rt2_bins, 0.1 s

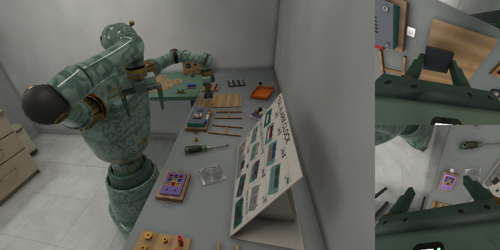R 346 -181 1082, -1 0 -100, 82 57 -1, 110. L 410 407 882, 1 1 -100, -19 98 1, 56. Base. Camera 750 -757 1404, -34 79 -51, 94 33 -12

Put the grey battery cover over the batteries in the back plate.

0 128 128 128 128 128 128 0 128 111 131 127 129 127 144 128 128 128
